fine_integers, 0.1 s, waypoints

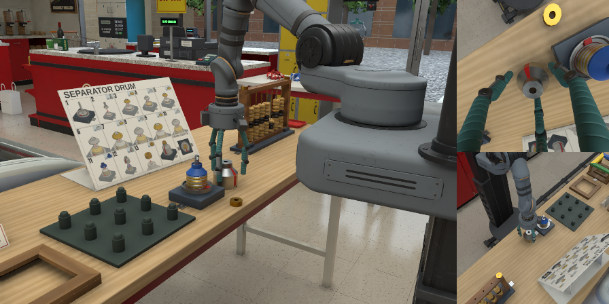R 490 -235 842, -1 1 -100, -16 99 1, 90. Base. Camera -34 749 1263, 44 -84 -31, -88 -47 2
49019,-23471,84188,2560,-31213,-108,9025,0,0,0

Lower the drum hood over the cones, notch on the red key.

49019,-23471,83588,2553,-31252,-76,9025,-4,7,0
